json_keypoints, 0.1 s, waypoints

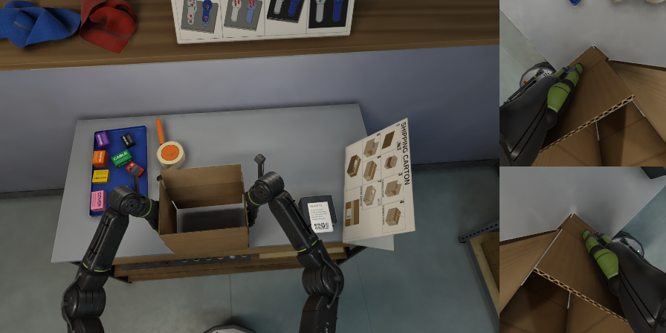R 596 -85 226, 0 88 -48, 0 -48 -88, 30, tips 55 104 74, 27 144 97, 4 154 102, -18 145 97, -40 123 85. L 590 64 230, 1 -88 -48, 0 -48 88, 29, tips 56 -104 74, 27 -144 97, 5 -153 102, -17 -145 97, -40 -123 85. Base. Camera 242 -113 1237, 44 -5 -90, -9 -100 1
{"right": {"points": [595.6, -190.2, 282.9, 595.6, -72.8, 247.7, 595.5, -96.6, 203.8], "thumb": [55.3, 103.8, 74.2], "index": [27.0, 143.5, 96.6], "middle": [4.3, 154.1, 101.6], "ring": [-17.7, 145.5, 97.3], "little": [-39.7, 122.7, 85.1]}, "left": {"points": [588.8, 169.9, 286.9, 590.1, 52.7, 251.4, 589.9, 76.1, 208.1], "thumb": [55.6, -104.0, 74.3], "index": [27.3, -143.8, 96.7], "middle": [4.7, -152.7, 101.9], "ring": [-17.4, -144.5, 97.4], "little": [-39.7, -123.0, 85.0]}, "base": [0.0, 0.0, 0.000]}

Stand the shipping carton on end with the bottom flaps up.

{"right": {"points": [596.5, -186.8, 282.9, 595.7, -69.5, 247.7, 596.0, -92.9, 204.2], "thumb": [54.3, 103.8, 75.2], "index": [25.8, 143.3, 96.9], "middle": [4.4, 152.7, 101.9], "ring": [-17.7, 142.5, 100.2], "little": [-40.3, 122.7, 85.2]}, "left": {"points": [590.1, 165.5, 286.1, 590.2, 47.8, 252.0, 590.6, 71.0, 208.1], "thumb": [57.3, -103.0, 75.7], "index": [27.3, -143.8, 95.7], "middle": [4.7, -152.0, 104.0], "ring": [-17.3, -144.1, 97.6], "little": [-40.4, -123.1, 84.9]}, "base": [35.7, 0.5, -0.010]}
